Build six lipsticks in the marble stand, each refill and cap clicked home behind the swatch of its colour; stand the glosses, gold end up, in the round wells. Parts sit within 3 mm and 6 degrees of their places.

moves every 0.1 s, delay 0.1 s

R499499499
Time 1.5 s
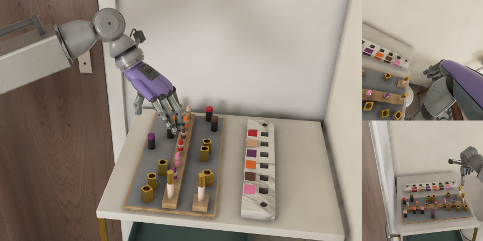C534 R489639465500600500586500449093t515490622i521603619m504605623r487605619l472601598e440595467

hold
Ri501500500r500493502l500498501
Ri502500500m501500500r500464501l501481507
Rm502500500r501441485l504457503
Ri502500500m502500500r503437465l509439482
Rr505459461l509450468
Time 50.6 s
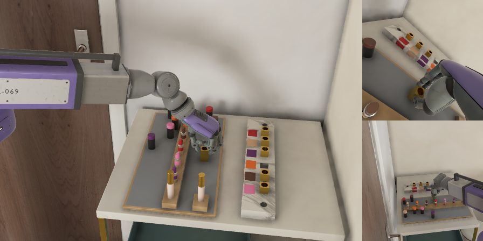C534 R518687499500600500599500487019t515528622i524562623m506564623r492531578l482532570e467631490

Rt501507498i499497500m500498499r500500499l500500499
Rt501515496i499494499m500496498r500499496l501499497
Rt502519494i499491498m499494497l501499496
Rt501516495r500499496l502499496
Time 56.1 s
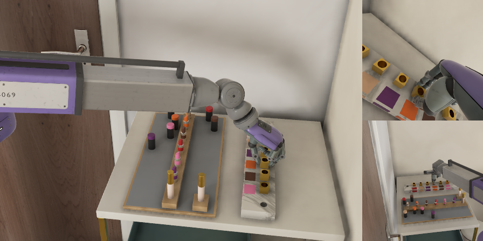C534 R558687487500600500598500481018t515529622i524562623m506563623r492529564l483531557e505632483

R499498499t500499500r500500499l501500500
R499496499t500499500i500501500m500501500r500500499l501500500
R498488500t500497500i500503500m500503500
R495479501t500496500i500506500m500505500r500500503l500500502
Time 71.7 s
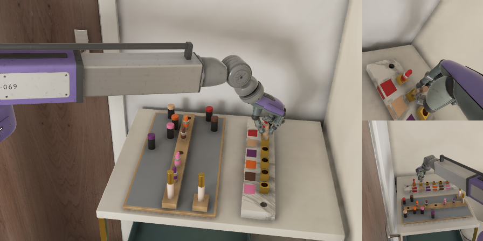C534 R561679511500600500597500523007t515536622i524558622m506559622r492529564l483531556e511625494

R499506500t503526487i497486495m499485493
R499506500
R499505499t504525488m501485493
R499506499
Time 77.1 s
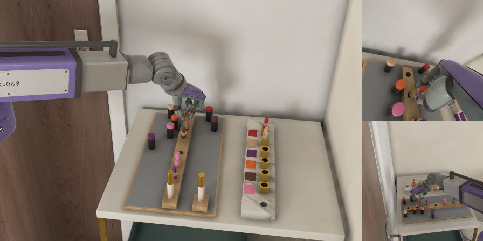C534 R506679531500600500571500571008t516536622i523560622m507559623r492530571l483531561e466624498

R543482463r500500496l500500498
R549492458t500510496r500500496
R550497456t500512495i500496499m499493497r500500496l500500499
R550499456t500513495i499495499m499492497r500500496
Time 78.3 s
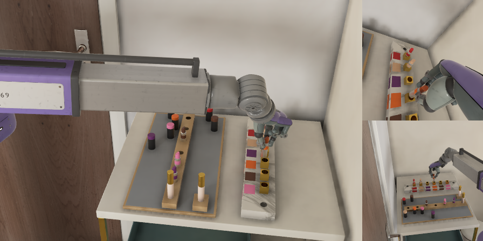C534 R557674487499600500570500571008t515537621i523560622m506559623r492529565l483531556e515621462

hold
R499499500500500499500
R499499500
hold
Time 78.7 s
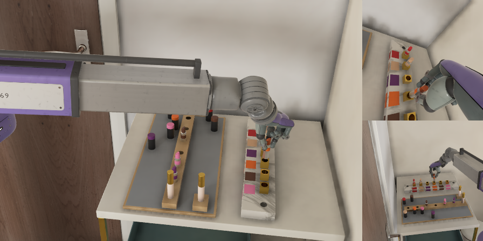C534 R557674486500600500570500571008t515537621i523560622m506559623r492529565l483531556e515621462

hold
hold
hold
R499498500
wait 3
R498500500
R498502500t499512495
R499503499
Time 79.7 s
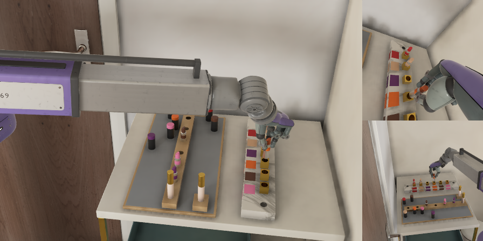C534 R557674487500600500570500571008t515537621i523560622m506559623r492529565l483531556e515621462

R499504499
R499504499t499510496i500496499m500492496
R499504500t499508497i500498500m500493497
R499504500
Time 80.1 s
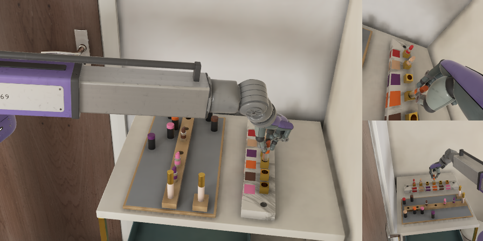C534 R557676487500600500570500571008t515537621i523560622m506559623r492529565l483531556e515623462

R498505500
R498503499i499497499
hold
R499499499
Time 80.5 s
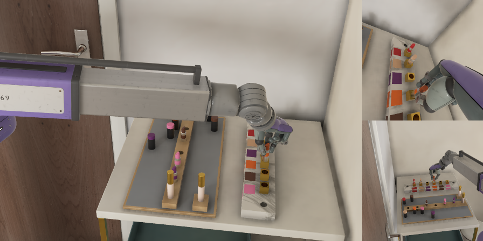C534 R557678487500600500570500571008t515536621i523560622m507559623r492529565l483531556e515625462

hold
hold
R499502500t500511496i500496499m499492496
R499505500t501517493i499493498m499489495l501500502
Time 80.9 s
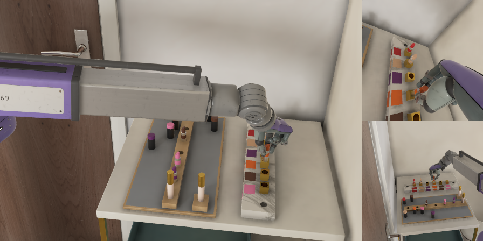C534 R557679487500600500570500571008t515536621i523560622m507559623r492529565l483531556e515625462

R498506499t501518493i499492498m499488495
R498505499l500500501
R499505499
R499505500
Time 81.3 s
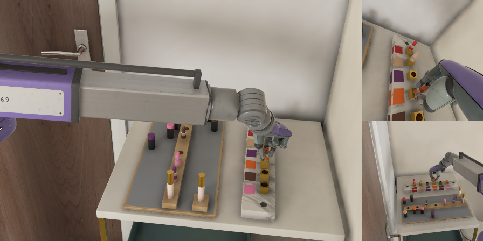C534 R557681486500600500570500571007t515537621i524559622m506559623r492529565l483531556e515627462

R499506500t501519492i498492498m500488494
R499508500t501521490i498491497m499487493
R499509499t502524489i498489497m499485492
R499510499t502525488
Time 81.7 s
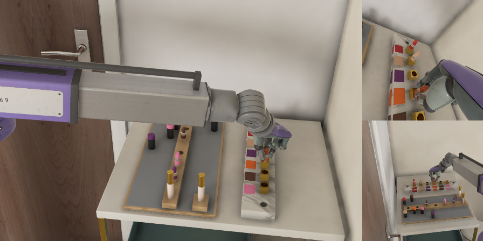C534 R557682487501600500571499571006t515537621i523559622m506558622r492529564l483531556e515629462

Rt504527487i498489497m500487494
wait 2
R500507499t502514494i499494498m500493497r500500499
R500504499t500499500i501500500m500499500r500499500l501500500
R500502499i500501500m500501500r500500499l500500499
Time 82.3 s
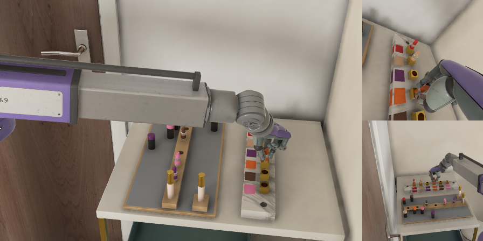C534 R557683487501600500571499571006t515537621i523559622m505558622r492529564l483531556e515629462

R499500500r500500499l499500500
R499497499t500500499i499501500m500501500r500501500l500500501
R499494499i500501501m500502500l500500501
R499486499t500496500i500505501m500505500r500500501l501500501
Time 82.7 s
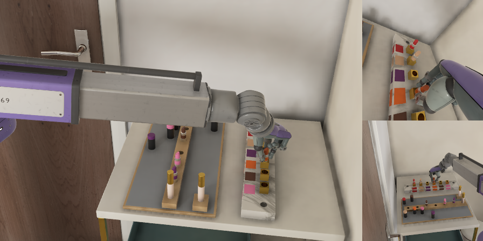C534 R557683487500600500570500571010t515535621i523560622m505559622r492529564l482531556e515629462

R498476500t500492501i500509501m501509500r500500505l500500505
R495466502i500508500m501508500r500499506l500501509
R489462505500501500500t500495501i500503500m501504501r499502509l500500507
R473470513500502500500t500499500l500501508
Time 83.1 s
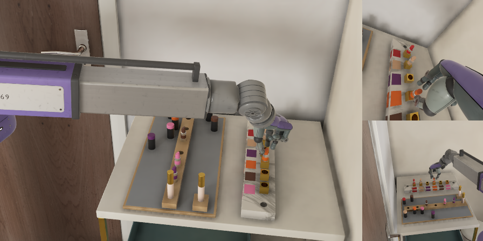C534 R556674487500600500570500571024t515529622i523568624m506567622r492529569l482531560e514621462

R458482522500503500500r499502505l500501506
R450493526500503500500r500501503l500501506
R448497527500503500500r500501503l500501502
R448499527500504501500l500501502
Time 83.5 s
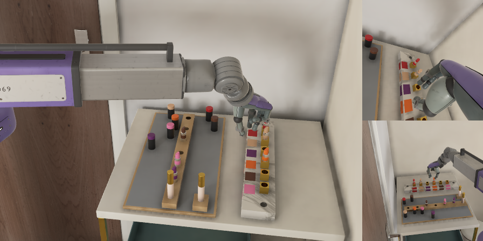C534 R544666494501600500573500569025t515527622i523568623m506568623r491531576l482531568e499614470

R449499527500504501500l500501502
R449499527501503501500
R450501526501503500500
R453509525500503500500
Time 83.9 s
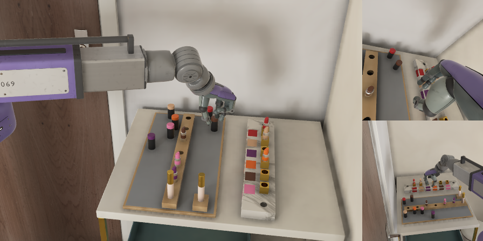C534 R523666505500600500576500565025t515528622i523568623m506568623r491532578l482532570e477614479

R459517522500503501500
R471521515500502501500
R483522508
R493514503
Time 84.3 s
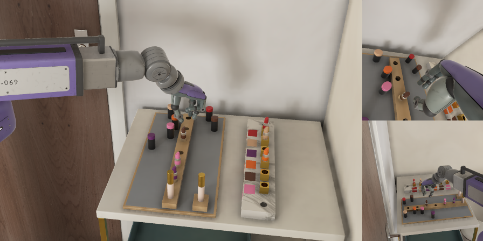C534 R504672516500600500579500561025t515528622i523568623m506568623r491532579l482532570e461619487

hold
hold
hold
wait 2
R500499499
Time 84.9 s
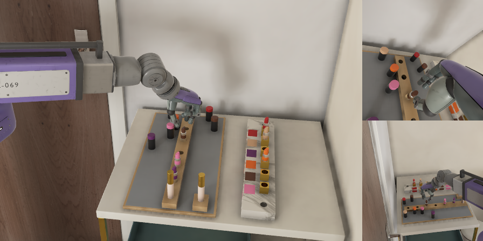C534 R503676517500600500579500561025t515528622i523568623m506568623r491532579l482532570e459622488

hold
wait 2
R500511499t500503501i500495500m500495500
R500522499500501500500t500504500i500494499m500494499
R499523499t500504500i500493499m500494499
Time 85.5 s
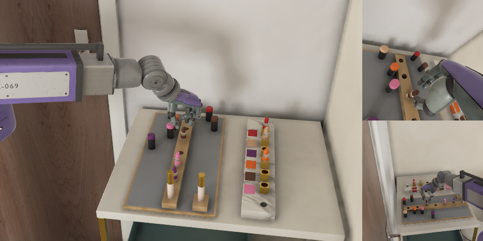C534 R503679517500600500579500561022t515529622i524566623m506566623r491532579l482532570e460623488

R499517499t500505500i500495499m500494500
R499509499t500504500i500498500
Rt500504500i500499500m500496500
Rt500499500i500499500m500495500
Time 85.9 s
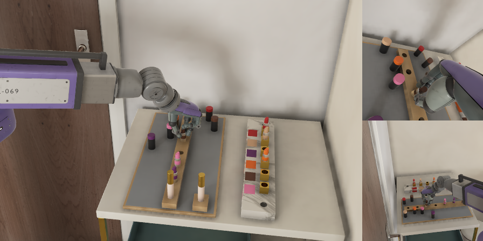C534 R503685516500600500580500560012t515533622i524560622m506560623r491532579l482532570e460629488

Rt500499500i500497500m500499500
Ri500497499
R499500499i500496499
Rt500504499i500499500m500497499
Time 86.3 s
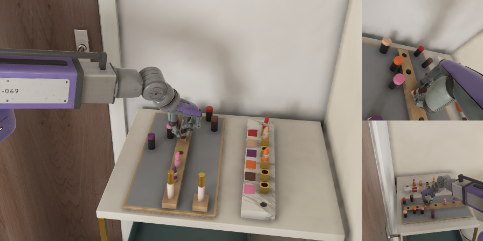C534 R503685517500600500580500560011t515532622i524558622m506558623r491532579l482532570e460629488

Rt501510497i499498500m500494498r500499497l501500499
Rt501513496i499496499m500493497r500499496l501499496
R499493500l502499496
R499481500i499494498r500499496l502499496
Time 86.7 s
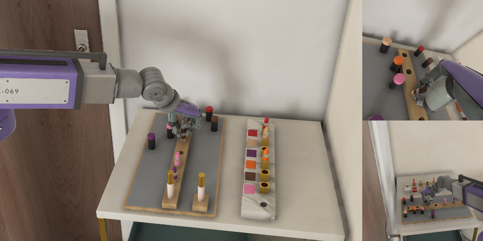C534 R503685516500600500580500560009t515534622i524558622m507557623r491531576l482532568e460630488

R506471494r500499496l502500496
R517467484r500499496l501499496
R531471474i499495499r500499496l501499496
R542482466t501512496m499494498r500499496l500499496
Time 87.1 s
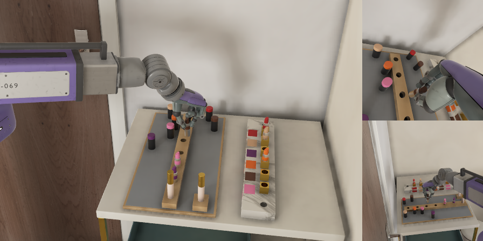C534 R506675514500600500580500560008t515534622i524558622m507557623r492530573l484531563e462621486

R549492460t501513495i499494498m499493497r500499496
R551497458t501515495i498493498m499492497r500499496l500500498
R551499458t502515494i498492497r500499496l500500498
R550500459500500499500i498492498r500500496l500501498
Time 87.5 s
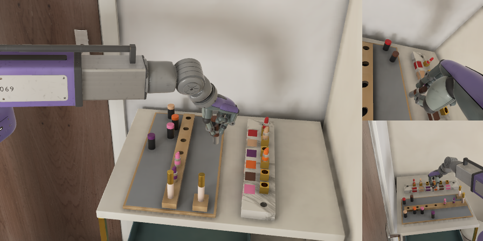C534 R525671498499600500580501560008t515535622i524558622m506557623r492529569l483530559e481618474

R548501460m500492496r500500496
R546502461t501514495
R540504466
R531506473r500500497
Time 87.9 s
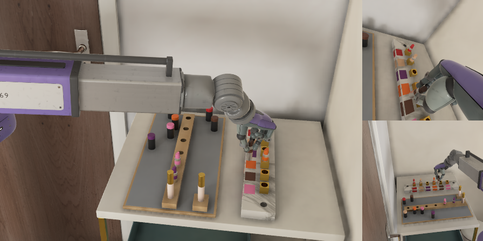C534 R548672480499600500580500561007t515534622i523558622m507556623r492529565l483531557e501619460

R519505483
R508501492
hold
Rt500511497i499495499m499495498
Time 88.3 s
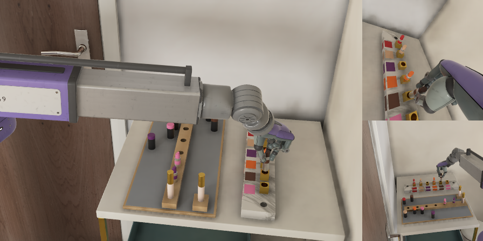C534 R555674474500600500580500561007t515534622i523558622m507556623r492529564l483531557e510621453

hold
Rt500511496
hold
R498499500
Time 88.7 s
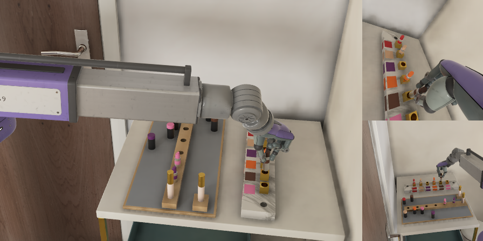C534 R555673474500600500580500560008t515534622i523558622m506556623r492529564l483531556e510621453

hold
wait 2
R499500500
R499502500
R499503500
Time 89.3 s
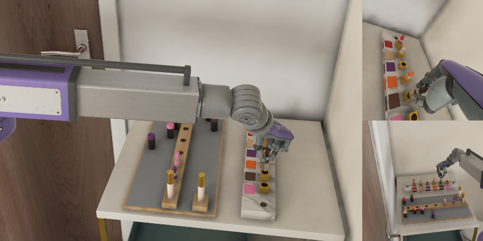C534 R555674474500600500580500560008t515534622i523558622m506556623r492528564l483531556e510621453

R499504500
R499504500
R499504500
R499504499
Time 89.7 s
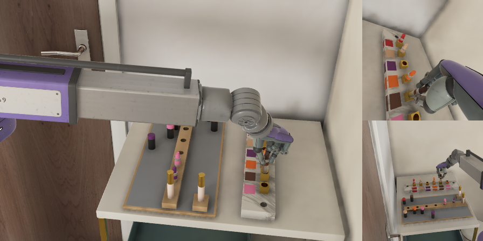C534 R555676474500600500580500560008t515534622i523558622m506556623r492528564l483531556e510623454

R499504499
R499503499
hold
hold
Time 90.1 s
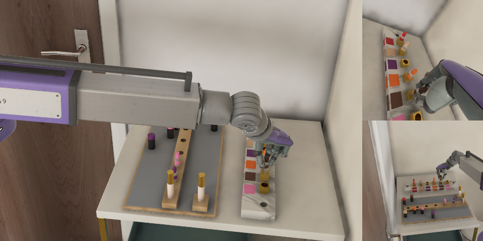C534 R555678474500600500580500560008t515534622i523558622m506556623r492528564l483531556e510625454

hold
R499502500t502516494i499492498m500492496r500501499
R499505500t502520492i499490497m500490495
R499506500
R499505499t502521491m499490495
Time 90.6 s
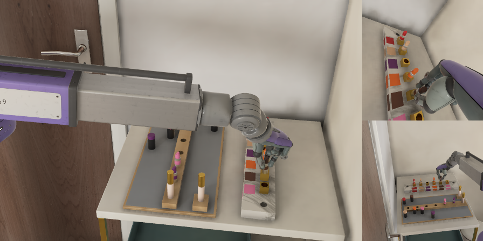C534 R555680474500600500580500560007t515534622i524557622m506556623r492529564l483531557e510626454

R498505499i497491497
R498505500
R499505500
R499507499t504522491i498487496m500488495
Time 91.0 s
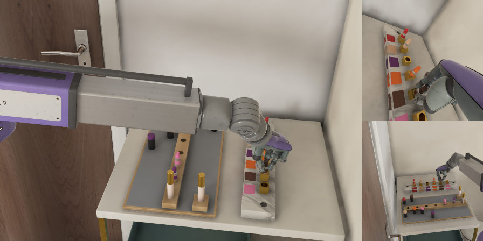C534 R555682474500600500580500560006t514535621i524558622m505556623r492529564l483531557e510628454

R499509499t504525489i497485495m500487494
R499510499t505527487i497484494m500486493
R499510499t504528486i497486495m499486492
hold
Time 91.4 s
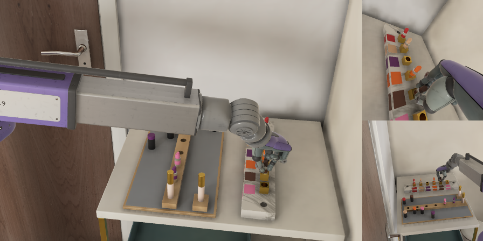C534 R555682474501600500580499560006t515535621i524557622m507555623r492529564l483531557e510629454

Rm496486493
hold
hold
R498507500t501515495i497493498m497492497r500500499
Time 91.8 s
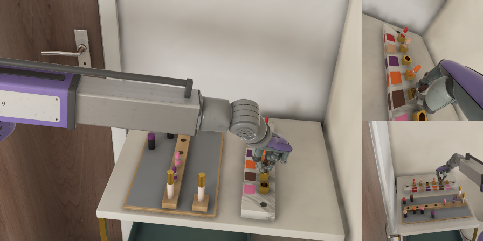C534 R555682474501600500580499560006t516536621i526557622m509555622r492529564l483531557e510629454

R498504500t499500500i499500500m499500500r500500499
R498502500t500499500i500501500m500501500r499500500
R498500500r499500500
R498498500t501500500i500501500m501502500r500501500
R498495500t501500500m501502500r500500499
